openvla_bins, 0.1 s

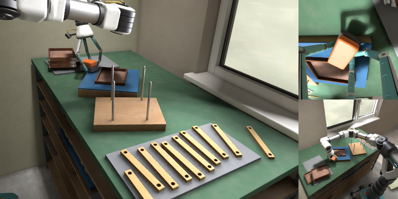R -278 -158 1248, 18 95 27, 55 -33 77, 35, tips 0 -43 198, 5 13 194, -3 14 194. Base. Camera 1290, 8 -89 -44

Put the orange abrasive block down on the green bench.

130 132 123 128 128 128 29 128 128 128 128 128 128 128 128 128 128 128 128
